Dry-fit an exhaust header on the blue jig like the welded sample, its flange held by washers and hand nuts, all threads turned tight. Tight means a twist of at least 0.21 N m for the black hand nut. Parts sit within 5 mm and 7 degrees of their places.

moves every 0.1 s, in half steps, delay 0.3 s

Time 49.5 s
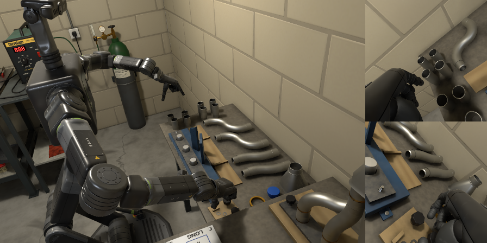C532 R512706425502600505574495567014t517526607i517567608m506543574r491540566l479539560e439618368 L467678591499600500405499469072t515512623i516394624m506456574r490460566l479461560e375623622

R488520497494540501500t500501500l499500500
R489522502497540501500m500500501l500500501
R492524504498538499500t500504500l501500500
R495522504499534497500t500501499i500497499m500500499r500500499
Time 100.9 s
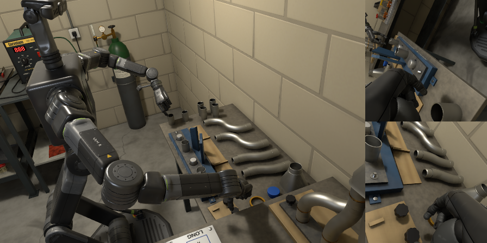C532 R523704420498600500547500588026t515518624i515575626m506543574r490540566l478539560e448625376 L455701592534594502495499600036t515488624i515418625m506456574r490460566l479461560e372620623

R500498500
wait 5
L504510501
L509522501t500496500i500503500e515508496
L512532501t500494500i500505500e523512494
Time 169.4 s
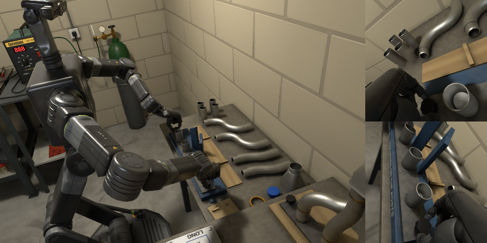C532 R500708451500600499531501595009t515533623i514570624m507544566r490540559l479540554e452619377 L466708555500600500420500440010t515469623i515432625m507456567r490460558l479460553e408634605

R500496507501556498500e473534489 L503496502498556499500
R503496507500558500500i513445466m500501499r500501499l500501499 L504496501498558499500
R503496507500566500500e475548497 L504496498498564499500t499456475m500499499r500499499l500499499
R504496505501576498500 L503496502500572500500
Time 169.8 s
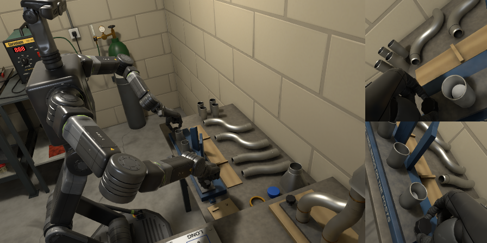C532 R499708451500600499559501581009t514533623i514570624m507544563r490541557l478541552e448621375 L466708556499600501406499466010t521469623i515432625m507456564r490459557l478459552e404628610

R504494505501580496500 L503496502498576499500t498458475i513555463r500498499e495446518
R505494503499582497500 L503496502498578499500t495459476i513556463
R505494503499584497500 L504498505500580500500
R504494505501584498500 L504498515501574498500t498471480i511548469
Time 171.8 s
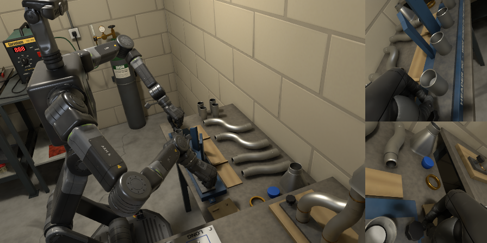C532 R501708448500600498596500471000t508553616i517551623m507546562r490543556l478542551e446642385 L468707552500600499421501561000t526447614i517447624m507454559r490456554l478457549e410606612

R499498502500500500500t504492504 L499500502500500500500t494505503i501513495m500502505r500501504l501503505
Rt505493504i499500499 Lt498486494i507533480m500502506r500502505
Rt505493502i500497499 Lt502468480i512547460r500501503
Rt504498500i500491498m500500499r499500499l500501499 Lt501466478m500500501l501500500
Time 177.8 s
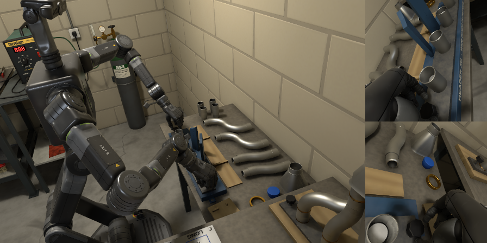C532 R500707448500600498596500471016t515525624i515568625m506544574r490540566l479539560e446642384 L467707554500600499421500561018t515475624i514428625m507456573r490460566l479461560e410606612

R497500515503500499500t502492499 L502500504500500500500t501491497
R495500514t499495500 L501498506t501493498
R498498511 L501496506t500495498
R498496506t498500500 L502496504t499497499i501500500
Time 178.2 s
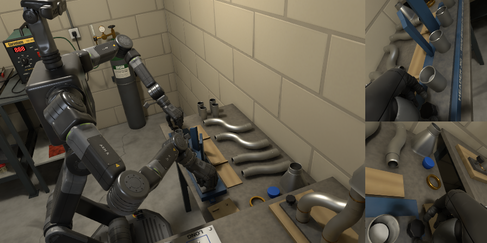C532 R500707449500600498596500471023t517520625i515573625m506544574r490540566l479539560e447643385 L467707554500600499421500561020t516474624i513423625m507456574r490460566l479461560e409606612

R499496504 L502498504501500498500t498500499i501501500
Lt497501500
Lt496503500
Lt497504500i500501500
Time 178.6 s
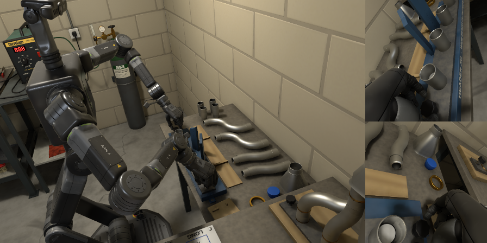C532 R500707451500600499596500471027t515517624i515575625m506544574r490540566l479539560e447643386 L467707555500600499421500561019t518473623i514422625m507456574r490460566l479461560e409606612

Lt498504501
Lt500505501
Lt501505501i501501500
hold
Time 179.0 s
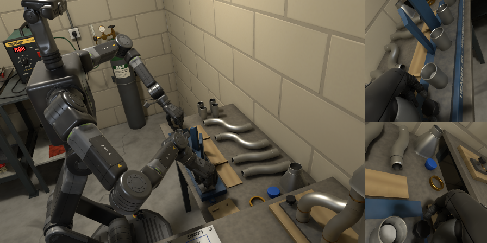C532 R500707451500600499596500471027t515518624i515575625m506544574r490540566l479539560e447643386 L467707555500600500421500561022t514477623i514423625m507456574r490460566l479461560e409606612

L497498498
hold
hold
hold
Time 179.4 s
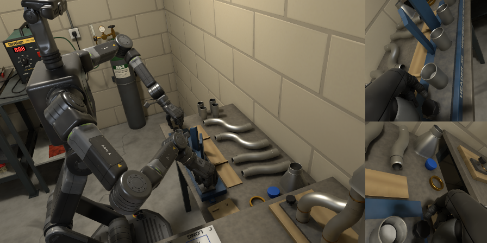C532 R500707451500600499596500471027t515518624i515575625m506544574r490540566l479539560e447643386 L467707555500600500421500561027t515482624i515424625m507456574r490460566l479461560e409606612

hold
Le488512507
Le478526511
Le471532514
Le469536513
Le469542510
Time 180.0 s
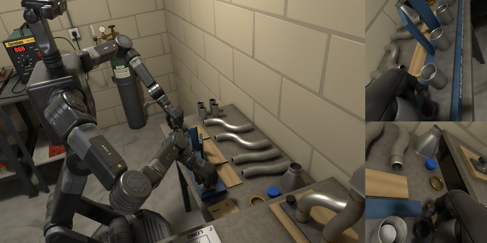C532 R500707451500600499596500471027t515518624i515575625m506544574r490540566l479539560e447643386 L467707555500600500421500561027t515482624i515424625m507456574r490460566l479461560e407608613

Le464546510
Le464548507
Le463552504
Le466552501
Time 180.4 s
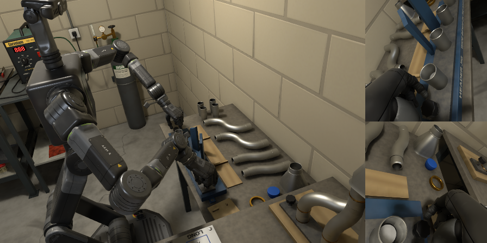C532 R500707451500600499596500471027t515518624i515575625m506544574r490540566l479539560e447643386 L467707555500600500421500561027t515482624i515424625m507456574r490460566l479461560e401616615

Le465552498
Le467552495
Le467554492
Le474542492
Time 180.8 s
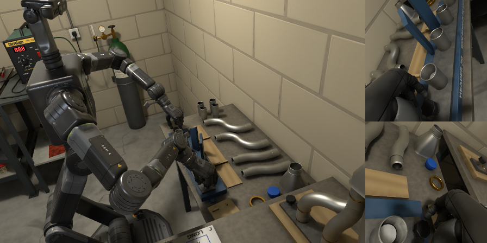C532 R500707452500600499596500471027t515518624i515575625m506544574r490540566l479539560e447643386 L467707555500600500421500561027t515482624i515424625m507456574r490460566l479461560e394626616

hold
hold
L500498500
hold
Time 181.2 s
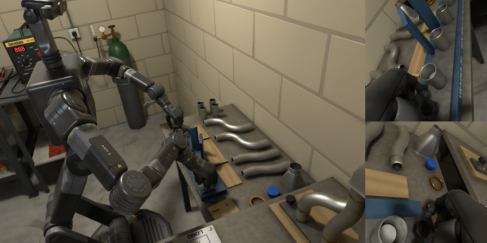C532 R500707451500600499596500471027t515518624i515575625m506544574r490540566l479539560e447643386 L467707555500600500421500561027t515482624i515424625m507456574r490460566l479461560e389634614

hold
R499498502500464500500t500501500 L498500499500468500500e475540488
R499498502502426501500 L498500499500434500500e455574474
R498498499502402501500 L496500499500408500500
R497498498503398499500 L499496502501400498500
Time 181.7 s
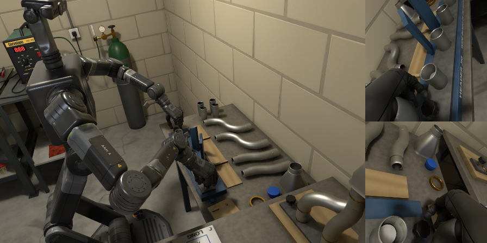C532 R500707452500600499598500478027t515518624i515575625m506544574r490540566l479539560e446642385 L467707555500600500417500556027t515482624i515424625m507456574r490460566l479461560e387636614

R499496497502422497500 L502496501501396498500
L502496501501396498500
R502496501500490500500 L502498501500396500500
R502498501500498500500i500499500 L499498502500398500500t500499500
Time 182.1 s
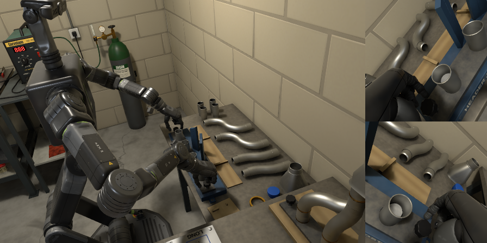C532 R500707451500600499592500540026t515518624i515575625m506544574r490540566l479539560e444631376 L467707555500600500400500495027t515482624i515424625m507456574r490460566l479461560e382652605

R500498500500480500500t500504500i500495500 L499500502500406500500t500495500i500504500
R497500501501452503500e512468493 L498498499503420499500e538538427
R499498502501434503500t500504500i500495500 L498498499503428499500i500504500
R502496501501450498500t500504500i500495500 L500498500502450501500t500497500i500504500
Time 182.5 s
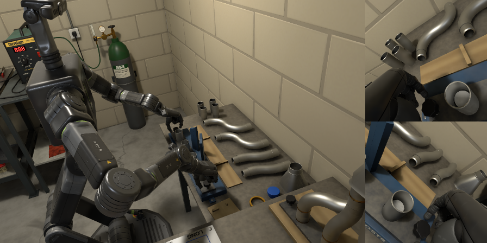C532 R500707451500600500588500548025t515519624i515574625m506544574r490540566l479539560e444630375 L467707555500600499426499433025t515481624i515425625m507456574r490460566l479461560e387665590

R502496501501476498500i500495500 L500500500500476500500t500497500i500504500
Rt500503500i500495500 L498500503500494500500t500497500i500504500
Rt500504500i500500499 Lt500497500i500504500
L499498502t500497500i500504500
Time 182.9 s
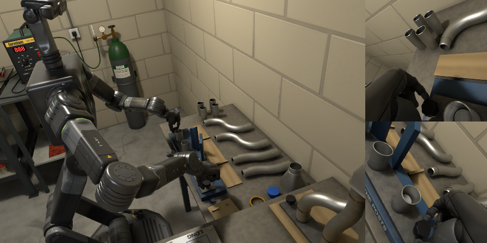C532 R500707451500600500568500574018t515524624i515569626m506544574r490540566l479539560e446624374 L467707555500600500454500411018t515476624i515430625m507456574r490460566l479461560e392669580

Rt500504500 L500498500t500499500i500501500
Rt501512497i502485497m500500499l500500499 Lt502478493i503522492m500500499r500500498l500499498
Rt503531488i505465487m500500497r500500497l500500497 Lt505459481i507539480m500500497r500500497l500500497
Rt506546474i509452472l501500497 Lt507451471i510548469l501500497
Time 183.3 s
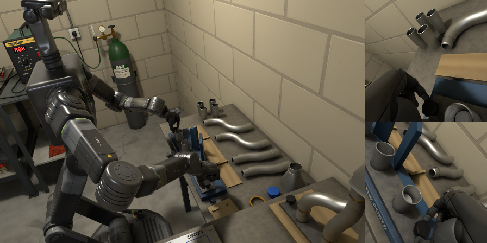C532 R500707451500600500568500574015t515527624i515570625m506544574r490540566l479539560e446624375 L467707555500600500454500411015t515474624i515432626m507456574r490460566l479461560e392669580

Rt507548471i510451468m500500497r500500497 Li510546470m500500497r500500497l501500497
Rt507549471i510451468m500500497r500500497l501501498 Lt506452472i510548470m500500497r500500497
Rt506547472m500500497l501500498 Li510549469m500500497l500500498
Rt506545473i511448468m500500497r500500497l500500498 Lt506455474i511550469m500500497r500500497l500500498
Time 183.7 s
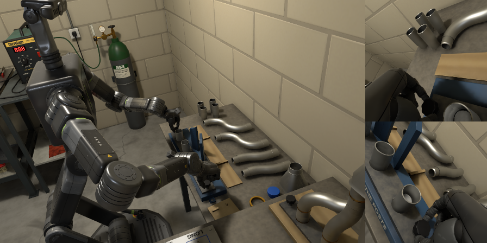C532 R500707451500600500568500574010t516530624i515567625m506544571r490540563l479539557e446624374 L467707555500600500454500411010t516470623i515433624m507456571r490460563l479461556e392669580

R501496506500512500500m500500497r500500497l500500498 L501496506500514500500
R501496506500530500500 L501496506500532500500m500500497r500499497l500499498
R502496504498544499500m500500497r500501497l500501498 L501496506500546500500
R502496504498548499500 L504496505500550500500m500500497l500499498e479476551
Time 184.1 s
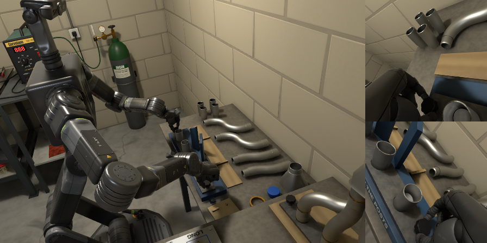C532 R499707451500600500569500572010t515532623i515569624m507544567r490540560l479540554e446624374 L466707555500600500451500413010t516469623i515432624m507456567r490460559l479461554e391669580

R503496502499550497500e499520509 L505498503500552500500t502456474m500499498r499499498
R506496502501550498500t512544474m500501498r499501499l500501499 L505496503499552497500
R507496500500540500500 L506496502499544497500
R506496499498528499500t517544473r499501499l500501499 L507496500498532499500t497456474i511551468m500500499r500498499l500499499
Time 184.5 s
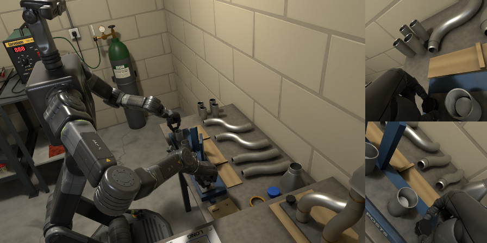C532 R499707452500600500588500548009t509533622i516569624m507544564r490541557l479541552e444629375 L466708555499600500427500432010t522468623i515431624m507456564r490459557l479460552e387665589

R507496497498520499500 L508496498498524499500
R507496497498518499500 L507496497498520499500
R505496496497518501500t520544473i509450469r500501499 L506496499501520498500
R505496496497518501500 L504496501501520498500t497457474i511552468
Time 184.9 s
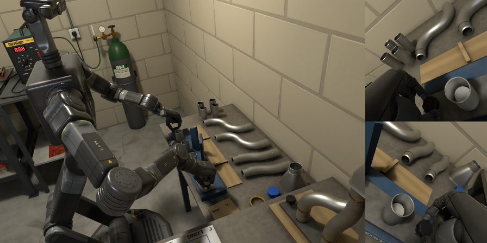C532 R499707452500600501596499528008t506533622i517568624m507545563r490542556l478542551e444632377 L466708555500600500413500450009t522468623i515432624m507455563r490457556l478459551e384662595

R505496496497518501500 L504496501498520499500
R505496496500516500500t520545472r500501500 L504496501498518499500
R505496496500516500500 L504496501500518500500t495457474i510552467
R504496498498518499500 L504496501500520500500
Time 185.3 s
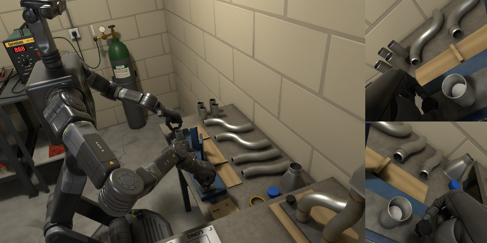C532 R499707452500600500599500517009t507533622i517568624m507545563r490542556l478542551e445634378 L466708555500600500408500461009t522467623i515431624m507455563r490457556l478458551e383660598

R500500500500496500500 L500500500500496500500
Rt520546471i510450470
Lt494458475
hold
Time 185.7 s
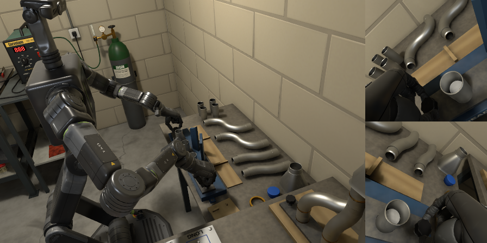C532 R499707452500600501599499511009t509532623i517568624m507545563r490543556l478542551e445635379 L466708555500600500405500467009t522467623i515431624m507455563r490457556l478458551e382658599

hold
Rt512531486i505466487 L503498502500510500500
R501496503t502506499i501494499 L506496502500518500500t494459475i510554466
R501484503t499499500i500501500 L506496502500522500500
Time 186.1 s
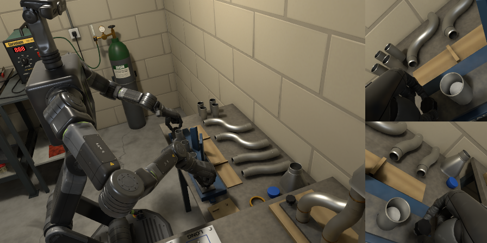C532 R499707452500600501599500515010t512532623i516568624m507545563r490543556l478542551e444634378 L466708555500600500407500464009t520466623i515430624m507455563r490457556l478458551e382659598

R501470503t500499500i500502500 L505496503498520499500
R499458502t500499499i500502499 L503494514501512498500
R498460503t500499499i500502500 Lt499460476i507551468
R498476503t502490500i500508500m500499504r500498503l501498502 Lt510458473i507544473
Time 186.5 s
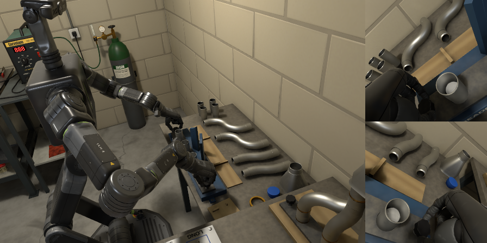C532 R499705451500600501599500514014t511529624i516570625m507545563r490543556l478542551e445634378 L466708553500600499403500475007t515466622i517433623m507455563r490457556l478458551e382658600

R499490504t502489501i499507501m500499506r500497504l501498503
Rt503491501i499505501m500500506r500498506l500498505
Rt502496501i499500501m500500506
Ri500497500m500500505
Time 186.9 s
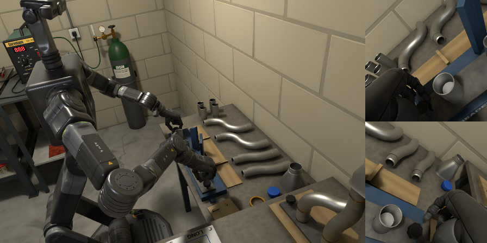C532 R499700451500600501599500514023t512522623i516577625m507544566r490541558l479540553e445632377 L466708552500600499402500478004t514465622i518436623m507455563r490457556l478458551e382657600

Rm500499504r500500502l501500502 Lt503464476i508545472
Rt501500500r500500502 L493500524503498502500t500478485i508540474
R495496507r500500502l501500502 Lt500477484i508540473
Rm500500501r500500502l500500502 Lt500476484i508541473
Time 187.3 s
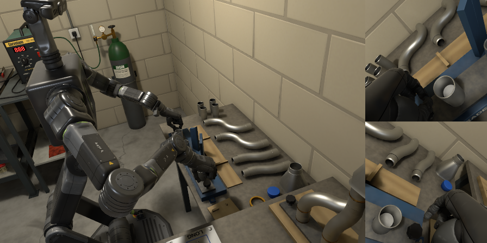C532 R500700451500600501599500514026t514518624i515576625m507544573r490541563l478539557e445632377 L468707552501600498402501479000t522447615i518442622m507455563r490457556l478458551e382657600

Rr500500502 Lt500475483i509542472
Li509542471
Lt500475481i509543470
Lt500474481
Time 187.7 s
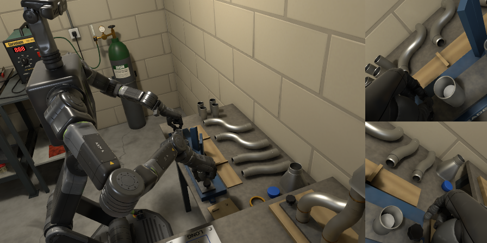C532 R500700452500600501599500514026t515518624i515575625m507543574r490541566l478539559e445632377 L468707552501600498402501479000t523447616i517442623m507455563r490457556l478458551e382657600

L492502519
L494502508
L496502499
L497502493t500475480
L498500489
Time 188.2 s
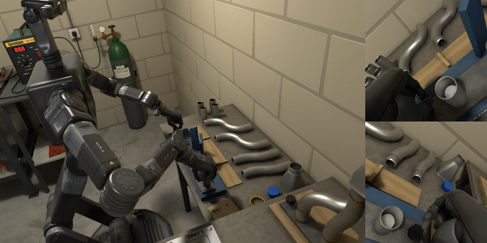C532 R500700452500600501599500514026t515518624i515575625m507543574r490541566l478539559e445632377 L468707553501600499402501479000t523446616i517442623m507455563r490457556l478458551e383657600

L499496487t492512508i499492503m499501512r500503510l501503509
L500490490t492527508i499490503
L501482496t492531506i499484502r500502509
L499476502t496528502i499486500m500500502r500500502
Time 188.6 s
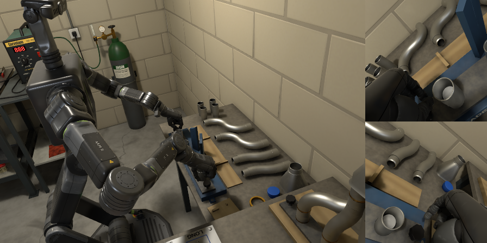C532 R499700453500600501599500514026t515518624i515575625m507543574r490541566l478539559e445632377 L468707551500600500403500478000t523448618i516444623m507456565r490458557l478459552e384659598

L499474504t499515500m500500501r500500501
L497474508
L497476505e505488511
L497484505
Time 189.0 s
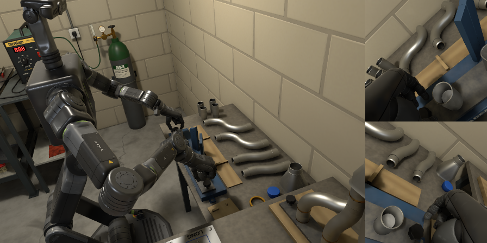C532 R499700452500600501599500514026t515518624i515575625m507543574r490541566l478539559e445632377 L468703550500600500403500478023t515480624i515426625m506457574r490460566l479461559e385658598

hold
L499496502
hold
hold
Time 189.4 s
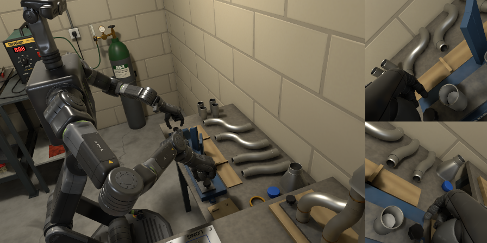C532 R499700452500600501599500514026t515518624i515575625m507543574r490541566l478539559e445632377 L468700551500600500403500478026t515482624i515425625m506457575r490460566l479461560e386656600

hold
hold
L501500503
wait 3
R499484502 L500484500
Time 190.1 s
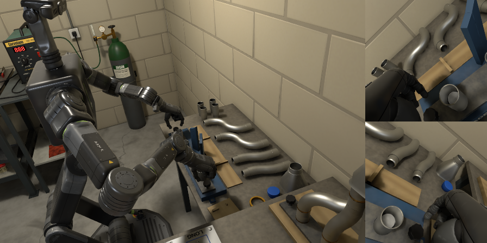C532 R499700452500600501599500514026t515518624i515575625m507543574r490541566l478539559e445632377 L468700551500600500403500478026t515482624i515425625m506457575r490460566l479461560e386656600

R499472502 L500472500
R500474500 L500474500
hold
hold
R499498502
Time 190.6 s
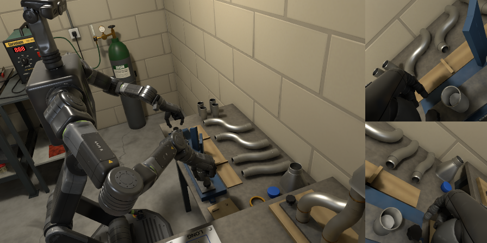C532 R499697452500600501599500514026t515518624i515575625m507543574r490541566l478539559e445630377 L469696551500600500403500478026t515482624i515425625m506457575r490460566l479461560e387655600

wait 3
R498498499
hold
hold
R500498500
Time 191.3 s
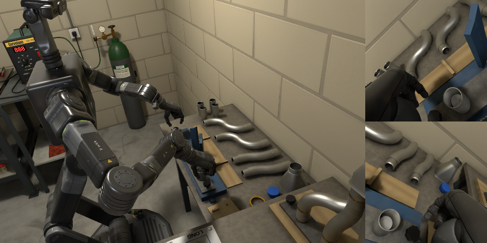C532 R499696452500600501599500514026t515518624i515575625m507543574r490541566l478539559e445630376 L468696551500600500403500478026t515482624i515425625m506457575r490460566l479461560e387655600

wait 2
B504500500
B515500500
B530501501
B542501501
